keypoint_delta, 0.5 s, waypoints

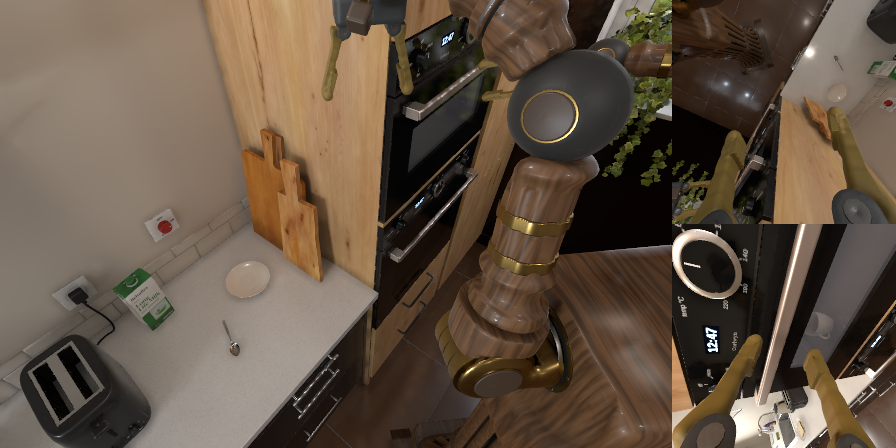R 326 364 785, -78 38 50, 29 92 -25, 54. L 36 237 505, 0 100 0, -100 0 -8, 100. Camera 1901, -3 72 69, 100 4 0

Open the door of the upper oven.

R447518536498502498499501498 L500500500500500500500500500
